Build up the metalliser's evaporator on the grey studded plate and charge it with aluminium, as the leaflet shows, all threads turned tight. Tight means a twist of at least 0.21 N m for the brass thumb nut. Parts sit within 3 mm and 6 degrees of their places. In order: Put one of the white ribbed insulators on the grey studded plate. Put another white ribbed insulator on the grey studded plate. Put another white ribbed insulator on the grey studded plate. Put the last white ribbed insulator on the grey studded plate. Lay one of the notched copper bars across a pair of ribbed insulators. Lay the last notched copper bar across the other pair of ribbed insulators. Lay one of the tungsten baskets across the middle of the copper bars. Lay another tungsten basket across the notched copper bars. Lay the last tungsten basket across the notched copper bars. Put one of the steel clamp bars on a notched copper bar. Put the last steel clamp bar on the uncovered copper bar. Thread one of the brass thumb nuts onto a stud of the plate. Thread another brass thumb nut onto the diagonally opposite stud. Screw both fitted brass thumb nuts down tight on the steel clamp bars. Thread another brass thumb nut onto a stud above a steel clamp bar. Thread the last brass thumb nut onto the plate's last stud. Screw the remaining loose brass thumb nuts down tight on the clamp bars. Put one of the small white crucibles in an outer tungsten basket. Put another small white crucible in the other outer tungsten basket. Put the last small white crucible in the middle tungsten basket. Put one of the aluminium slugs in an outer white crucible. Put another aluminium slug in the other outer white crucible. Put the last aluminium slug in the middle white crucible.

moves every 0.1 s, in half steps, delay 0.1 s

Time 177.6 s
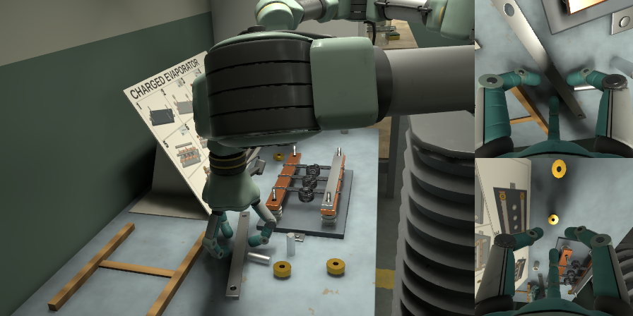C523 R520579497500600500581500441040t500472647i525514647m476514647e579518536 L492606403500600500600500491044t500530632i526485633m474485632e505521337

L502508497
L503506499
L503506499
L503506499
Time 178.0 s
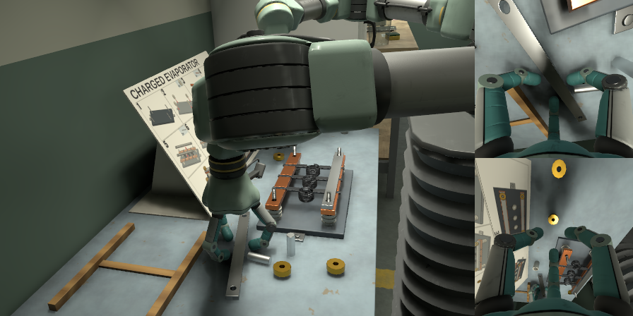C523 R520579497500600500581500441040t500472647i525514647m476514647e579518536 L492608402500600500600500491044t500530632i526485633m474485632e505522338

L501506498
L501506498
L503504499
L503498499
hold
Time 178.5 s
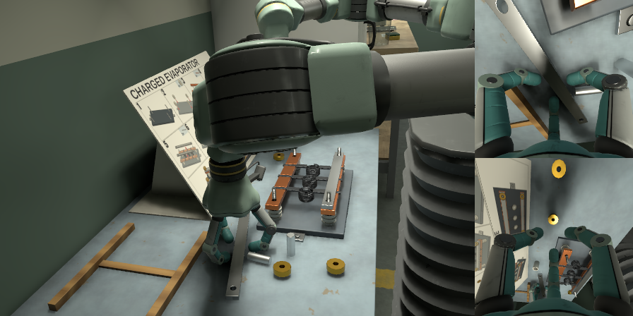C523 R520579497500600500581500441040t500472647i525514647m476514647e579518536 L492609402500600500600500491044t500530632i526485632m474485632e505523338

hold
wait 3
Lt500497501i498501501m502501501
Lt500494500i496502500m504502500
hold
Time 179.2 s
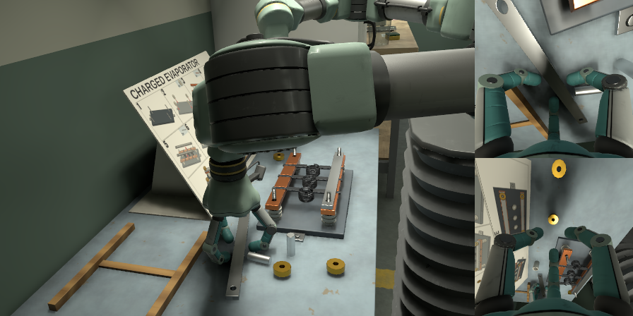C523 R520579497500600500581500441040t500472647i525514647m476514647e579518536 L492609402500600500600500491043t500529632i526485632m474485632e505523338

Lt500496500i496503500m504503500
Lt500497500i496503500m504502500
Li496502500m504502500
Lt500503500i496502500m504502500
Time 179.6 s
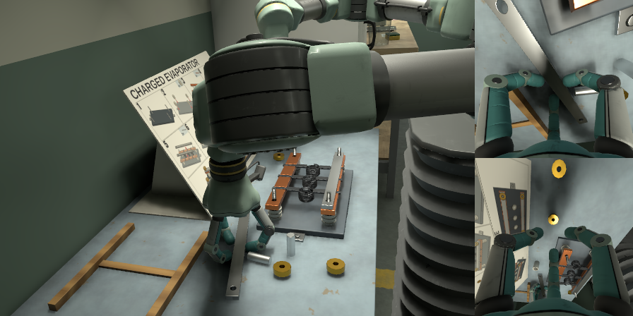C523 R520579497500600500581500441040t500472647i525514647m476514647e579518536 L492609402500600500600500491031t500523633i520488632m479488632e505523338

Lt500503500i496502500m504502500
L501500498i496503500m504503500
Li496503500m504503500
Li501500500m504503500
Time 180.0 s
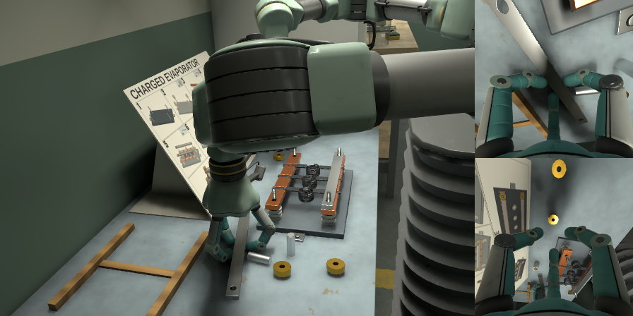C523 R520579497500600500581500441040t500472647i525514647m476514647e579518536 L492609402500600500600500491027t500526633i517490632m483490632e505523338

Lm504503500
Lm504503500
Lm504503500
Lm504503500
Lm504503500
Lm505503500
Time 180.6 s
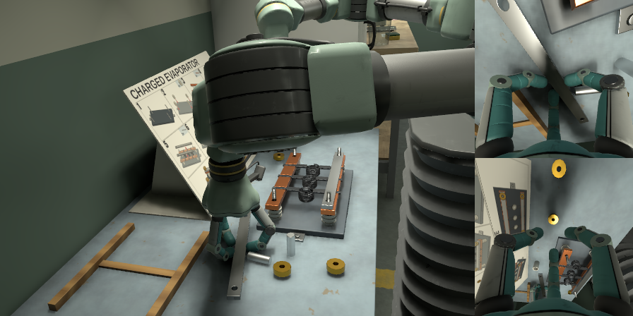C523 R520579497500600500581500441040t500472647i525514647m476514647e579518536 L492609402500600500600500491024t500526633i518490632m488493633e505523338

hold
Lm505503500
Lt500492497i494503496m505504495
L504498500t500486494i486508491m512509489
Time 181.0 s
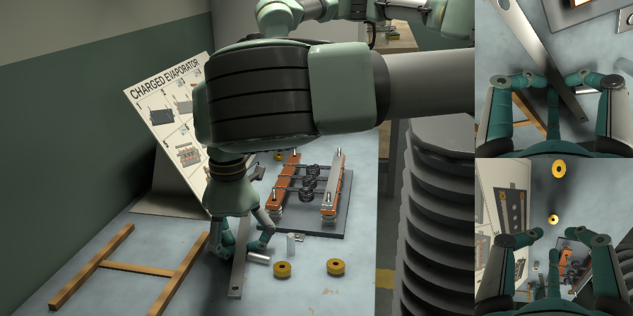C523 R520579497500600500581500441040t500472647i525514647m476514647e579518536 L492609402500600500600500491021t500526633i517490632m492494633e505523338

Lt500480489i480511484m518513481
L502498501i484510488
Lt500481489i486511489m515516484
L501500498
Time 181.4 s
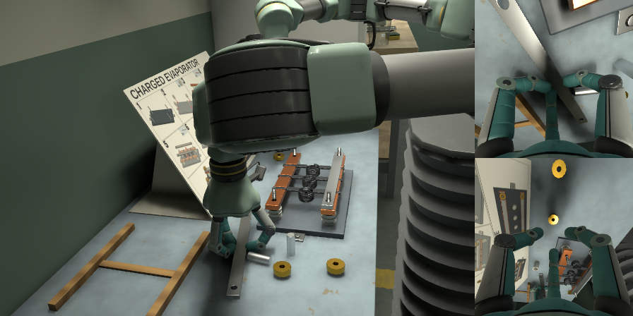C523 R520579497500600500581500441040t500472647i525514647m476514647e579518535 L492609402500600500600500491013t500523633i509492629m496492631e505523338

L501500498m514516484
Li486511487m514517483
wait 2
L501492498
L501486498
L501478498t500481488m513518484
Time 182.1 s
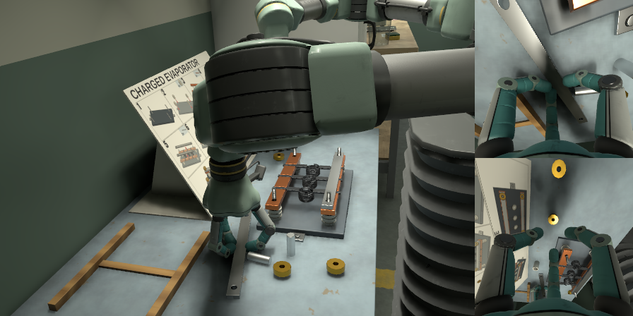C523 R520580497500600500581500441040t500472647i525514647m476514647e579518536 L492608402500600500600500491013t500523633i509492630m496492631e505523338

L503472499
L503466499
L503458499500498500500
L497454494500492500500
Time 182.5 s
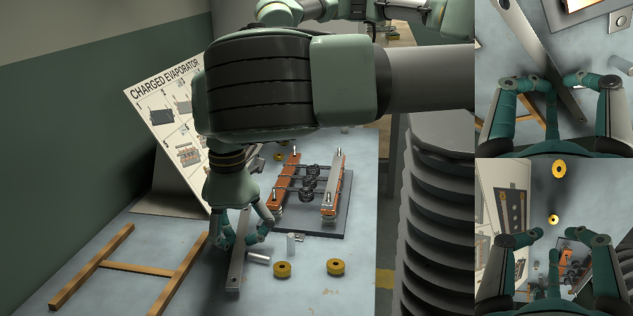C523 R520579497500600500581500441040t500472647i525514647m476514647e579518536 L492603402500600500600500491013t500523633i509492630m496493632e506519337

L494454487500484500500m512519483
L485464477500472500500
L477476472500464500500
L471488467500458500500
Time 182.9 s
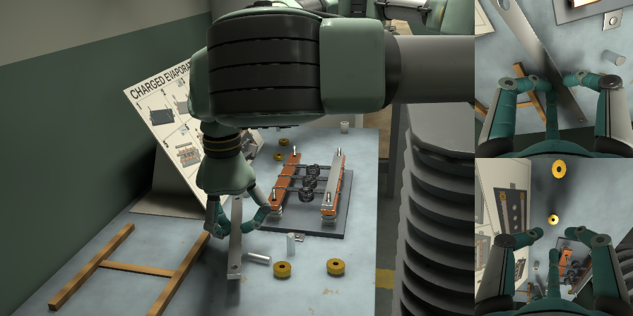C523 R520579497500600500581500441040t500472647i525514647m476514647e579517536 L490597400500600500600500502013t500524633i509492630m496493632e506516335

L467492469500456500500
L464496474500456500500
L462496482500456500500
L458496489499456502500t500480487m511520484
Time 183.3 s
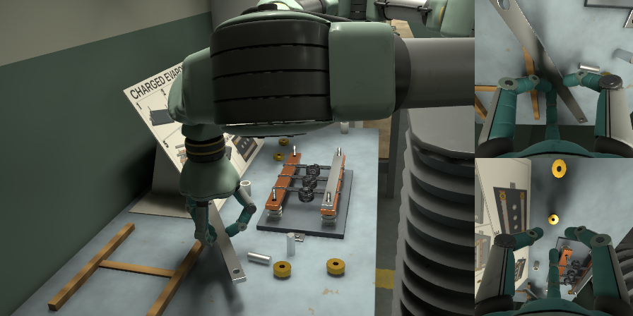C523 R520579497500600500581500441040t500472647i525514647m476514647e579518536 L483597395500600500596500528013t500524633i509492630m496493632e507517332

L456496495499456502500
L457496502499458502500
L456496507502458501500
L459494511502456501500
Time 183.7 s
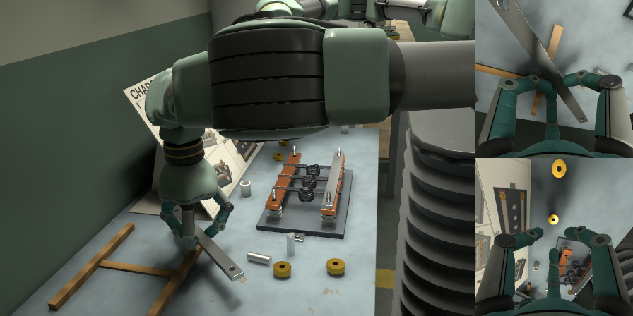C523 R520579497500600500581500441040t500472647i525514647m476514647e579518536 L475597394500600499585500553013t500524633i508492630m496493632e507518333

L458494512502456501500
L458496512500456500500
L457496514500456500500m510520484
L458496512499456502500
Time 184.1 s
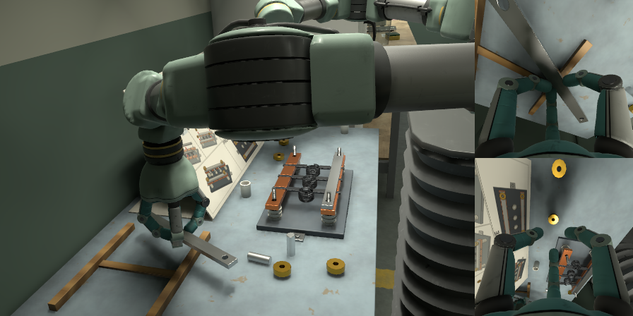C523 R520579497500600500581500441040t500472647i525514647m476514647e579517536 L467597397500600500567500574013t500524633i508492630m496493632e505520338

L460496513499456502500
L460498513499456502500
L460502513502458501500t500480486m509521485
L461508512502464501500
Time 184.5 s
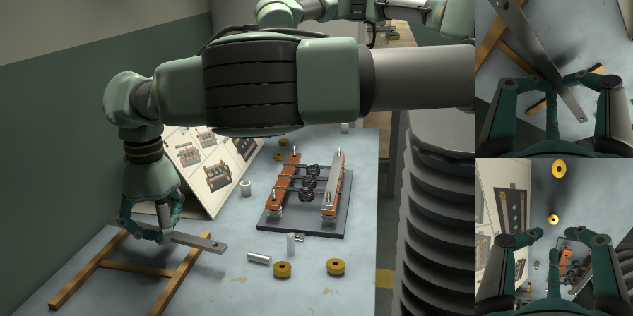C523 R520579497500600500581500441040t500472647i525514647m476514647e579517536 L459597399500600499545500589013t500524633i508492630m496493632e504522345

L467514508502472501500
L478518506t500481488m516514481
L492518502
hold
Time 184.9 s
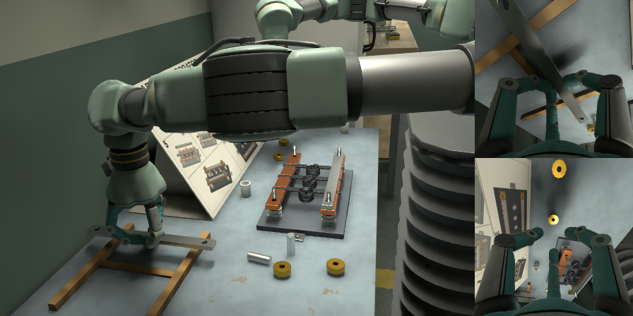C523 R520580497500600500581500441040t500472647i525514647m476514647e579517536 L454600401500600500530500595013t500523633i508492631m496493632e504525352

L504502498499500502500
hold
hold
hold
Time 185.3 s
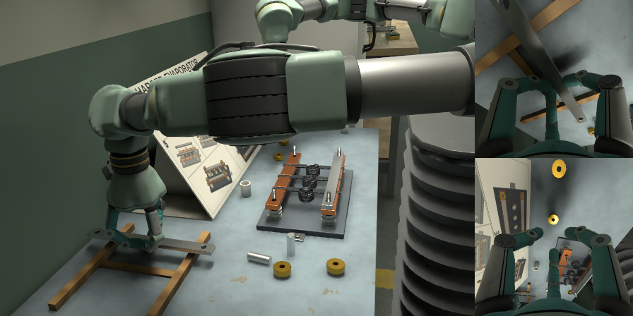C523 R520579497500600500581500441040t500472647i525514647m476514647e579517536 L453602401500600500530500595013t500523633i509492631m497492632e504526353

hold
hold
L504494500
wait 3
L503496499
L503500499501500498500
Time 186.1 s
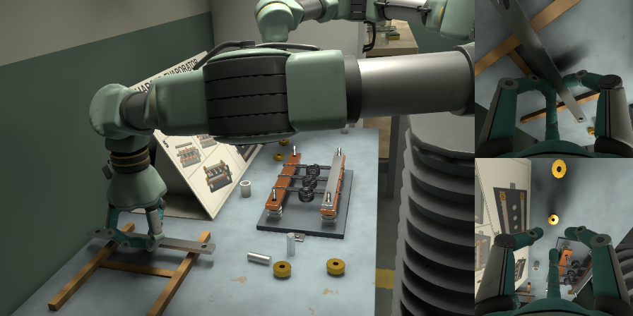C523 R520579497500600500581500441040t500472647i525514647m476514647e579517536 L454602401500600500530501595013t500523633i509492631m497492632e504526353

L504504498503500499500
L504506498
L504506498
L503504499m515516482
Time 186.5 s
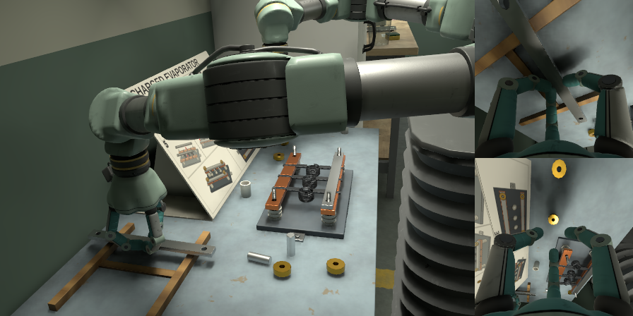C523 R520580497500600500581500441040t500472647i525514647m476514647e579517536 L454603401500600501530499595013t500523633i509492631m497492632e504527352

L503504499
L504504500
L505504499
L505504499
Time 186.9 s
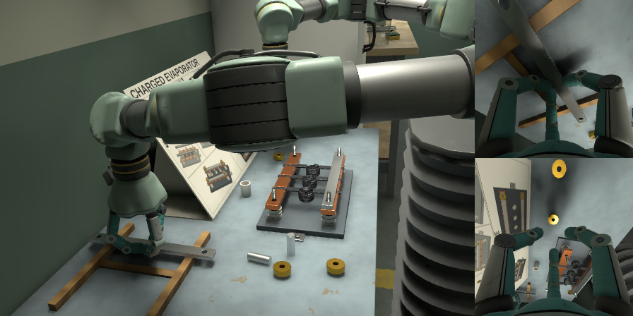C523 R520579497500600500581500441040t500472647i525514647m476514647e579517536 L454605401500600501530499595013t500523633i509492631m497492632e504528353

L504504498
L504506498
L504496498
hold
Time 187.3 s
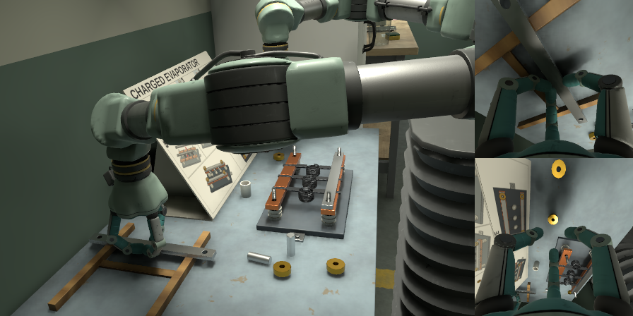C523 R520579497500600500581500441040t500472647i525514647m476514647e579517536 L454605401500600501530499595013t500523633i509492630m497492631e504529353

hold
hold
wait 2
Lt500490494i493506493m508508492
Lt500501500i499500500m501500500
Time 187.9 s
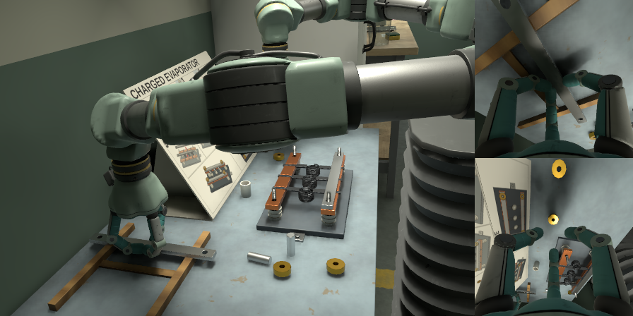C523 R520580497500600500581500441040t500472647i525514647m476514647e579518536 L454605401500600501530499595013t500523633i509492631m497492631e504528353

Lt500502500i501499500m499499500
Lt500503500i502499500m497499500
Lt500503500i503498500m497498500
Lt500507500i509496500m489495500
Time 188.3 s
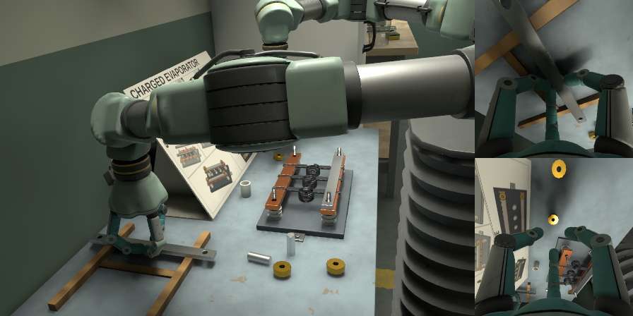C523 R520579497500600500581500441040t500472647i525514647m476514647e579517536 L454605401500600501530499595016t500526633i510491631m495491632e504528353

Lt500509501i514494501m481493500
L503498499t500505501i513495502m482494501
Lt500499500m488497501
Lt500496499m494499501
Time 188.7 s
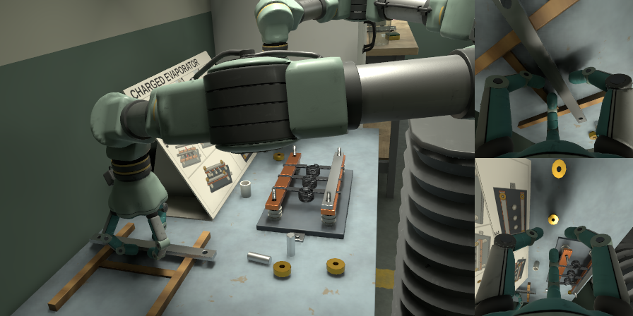C523 R520579497500600500581500441040t500472647i525514647m476514647e579517536 L454605401500600501530499595040t500534634i521487632m480486632e504528353

Li502499500
hold
Li501500500
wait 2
L504486498
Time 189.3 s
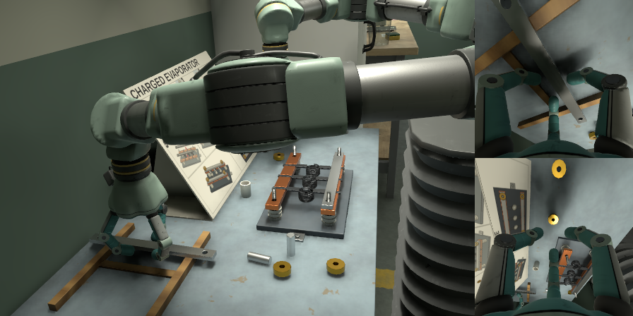C523 R520579497500600500581500441040t500472647i525514647m476514647e579518536 L454605401500600501530499595044t500530633i526485632m474485633e504528353

L504474498
L502460497
L503450499
L503444499
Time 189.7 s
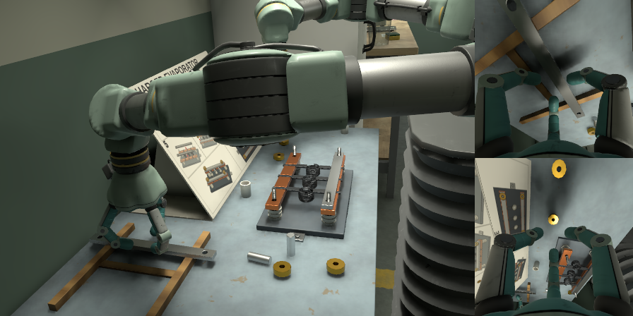C523 R520579497500600500581500441040t500472647i525514647m476514647e579518536 L454601401500600501530499595044t500530633i526485632m474485633e504526352

L503442499
L504450498
L502462497
L504478498
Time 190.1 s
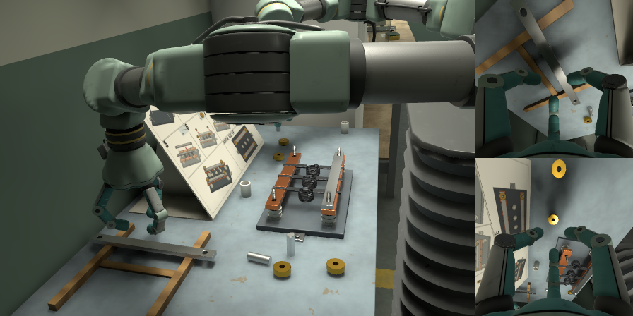C523 R520579497500600500581500441040t500472647i525514647m476514647e579517536 L454591401500600501530499595044t500530633i526485632m474485633e504520352

hold
hold
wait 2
Lt500506505i506497506m494497505
Lt500522513i519489513m480489513
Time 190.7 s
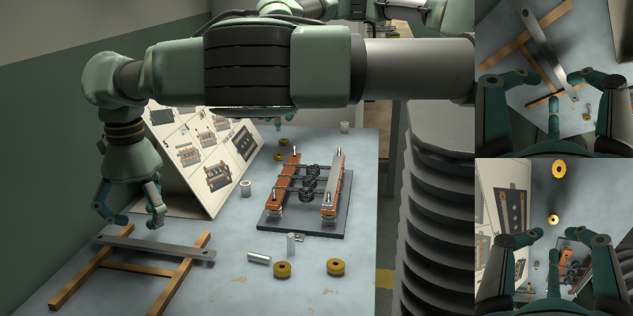C523 R520579497500600500581500441040t500472647i525514647m476514647e579518536 L454590401500600501530499595044t500530633i526485633m474485633e504519351

Lt500535515i531482515m469482515
Lt500542508i535480509m465480509
hold
Lt500518498i516490498m484491498
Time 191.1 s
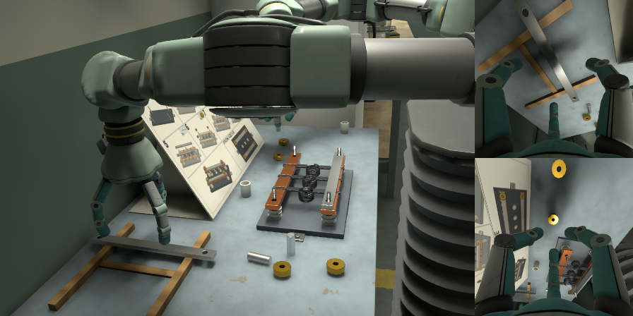C523 R520579497500600500581500441040t500472647i525514647m476514647e579517536 L454590401500600501530499595122t500570649i560466649m440466649e504519351

Li508495498
Lm495497499
hold
Lt500497500i498501500m502501500
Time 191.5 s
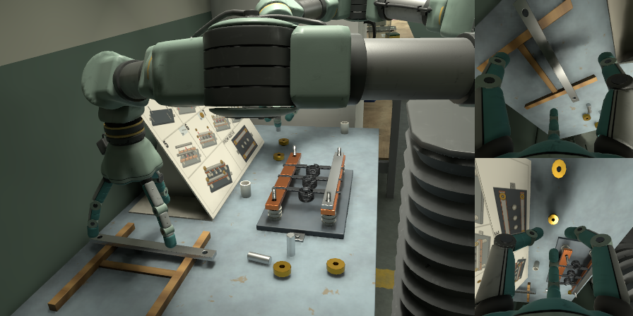C523 R520579497500600500581500441040t500472647i525514647m476514647e579517536 L454590401500600501530499595142t500582647i570459647m429459647e504519351

L501500498t500487500i490506500m511506500
L501502498i490506500
L500504500t500490500i491506500m509505500
L500506500t500494500i491505500m509505500
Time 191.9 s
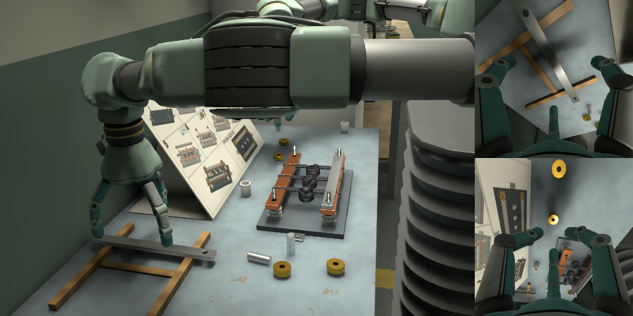C523 R520579497500600500581500441040t500472647i525514647m476514647e579517536 L453590401500600501530499595125t500570647i561465647m439465647e504519352

L499506502t500495500i490505500m510506500
L500506500t500495500i490505500m509506500
L499504502t500494500i491505500m509505500
L500504500t500493500i491506500m510506500
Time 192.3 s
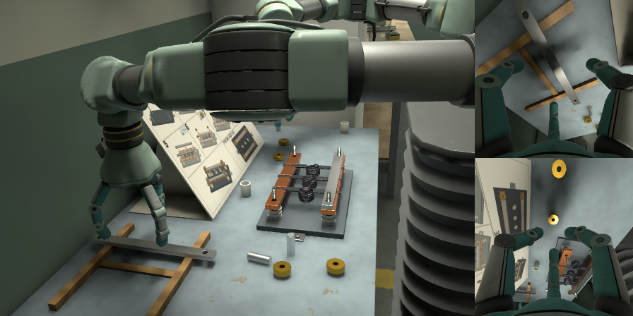C523 R520579497500600500581500441040t500472647i525514647m476514647e579517536 L453592402500600501530499595104t500563647i550470647m449471647e504520353

L502504501t500492500i490506500m510505500
L502506501t500492500i490506500m510506500
L500506500500502500500t500492500i490506500m510506500
L499506502498504499500t500492500i490506500m510506500
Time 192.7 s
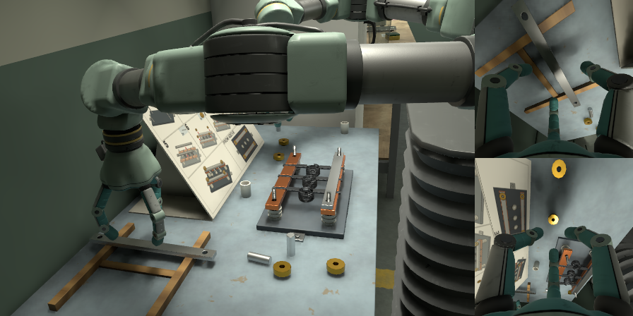C523 R520579497500600500581500441040t500472647i525514647m476514647e579517536 L452593402500600501530499595081t500554647i539477647m461477647e504521353

L500504500t500492500i491505500m509505500
L500504500t500489500i495503500m505503500
L500504500t500488500i496502500m504502500
L499504502i499501500m501501500
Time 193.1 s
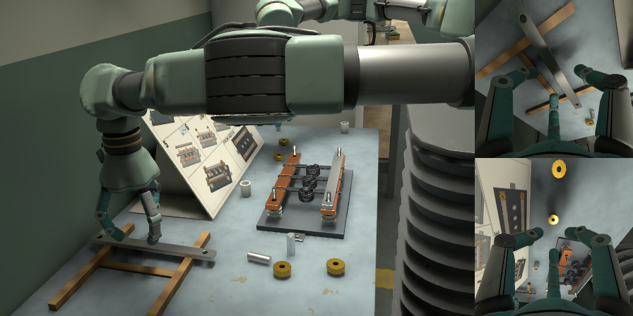C523 R520580497500600500581500441040t500472647i525514647m476514647e579517536 L452594402501600500532500595059t500543647i530482647m470483647e504522355

L501504503t500495498i491505497m509505497
L500504500t500497500i499500500m501500500
L500506500t500494498i494503498m506503498
L500506500t500500501i503498501m497498501
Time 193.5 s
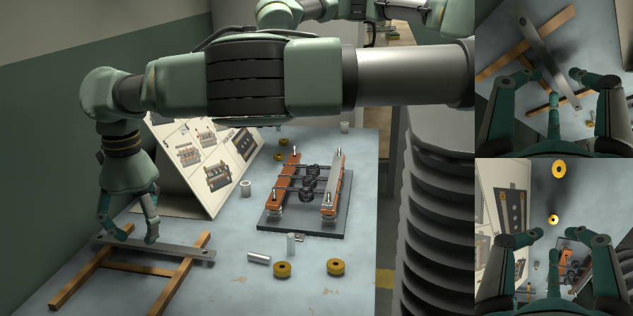C523 R520579497500600500581500441040t500472647i525514647m476514647e579517536 L451596403501600500532500595047t500535646i526485646m474485646e504523357

L502506501t500499500
L502504501
L501504498
L501504498
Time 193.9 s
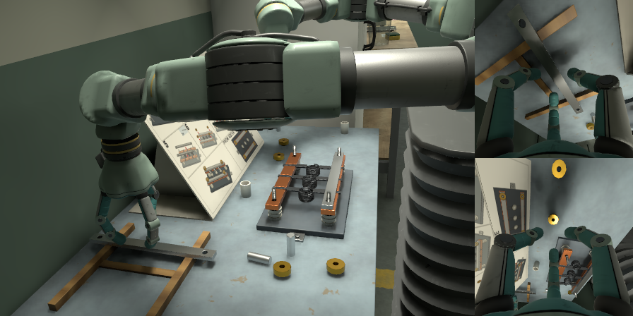C523 R520579497500600500581500441040t500472647i525514647m476514647e579517536 L451597403501600500532500595049t500533646i528484646m472484646e504524358

L501504498
L503504499
L504506498
L505506499
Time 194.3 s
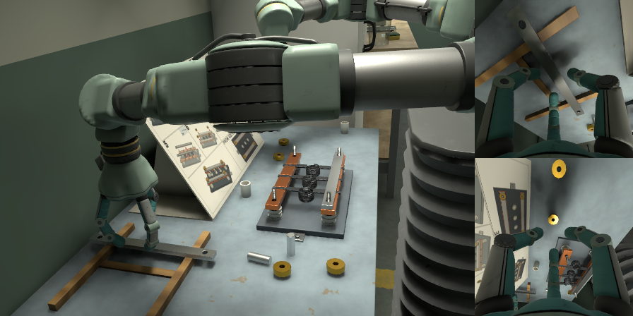C523 R520579497500600500581500441040t500472647i525514647m476514647e579517536 L450598403501600500532500595049t500533646i528484647m472484647e504525358

L504506498
L504504498
L504504498
L503504499
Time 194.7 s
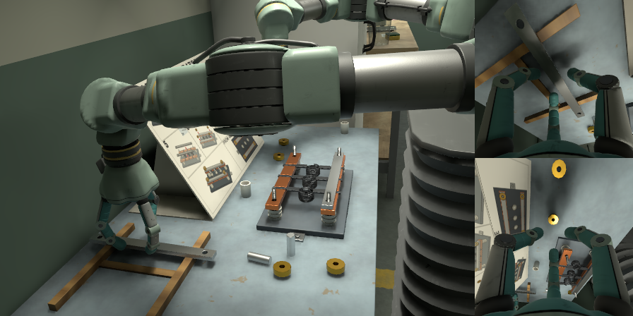C523 R520579497500600500581500441040t500472647i525514647m476514647e579517536 L450600403501600500532500595049t500533646i528484647m472484647e504526358

L503506499
L503506499
L504504498
L504504498
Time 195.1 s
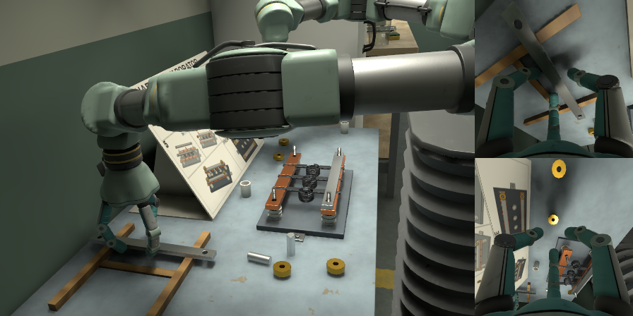C523 R520579497500600500581500441040t500472647i525514647m476514647e579517536 L450601404501600500532500595049t500533646i528484647m472484647e504527359

hold
hold
hold
Lt500495500i495503500m505503500
Lt500489502i493504500m507504500
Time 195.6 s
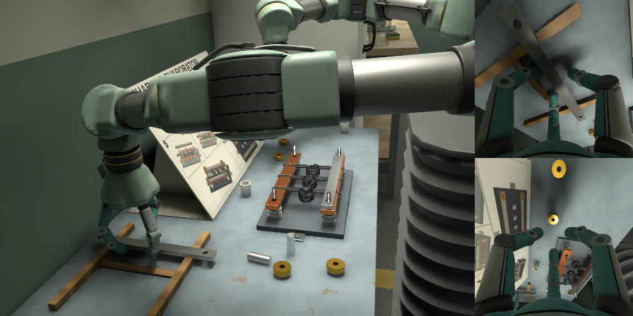C523 R520579497500600500581500441040t500472647i525514647m476514647e579517536 L450602403501600500532500595049t500533646i528484647m472484647e504527359

Lt500489502i494504500
Lt500488500
Lt500489499
Lt500491498m501502500
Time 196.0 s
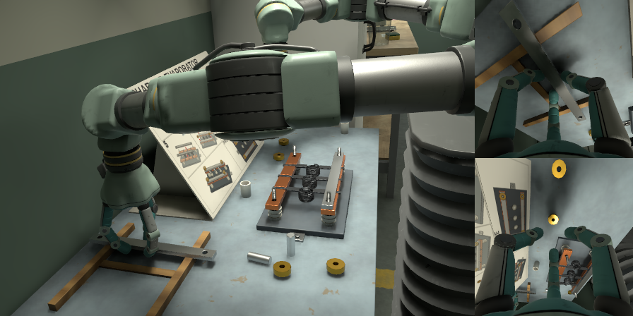C523 R520579497500600500581500441040t500472647i525514647m476514647e579517536 L450602403501600500532500595032t500521648i522487647m478487647e504527359

Lt500486496i499501500m502503500
Lt500482494i498503500
Lt500480492i498505499m503506499
Lt500479489i498509498m503509497
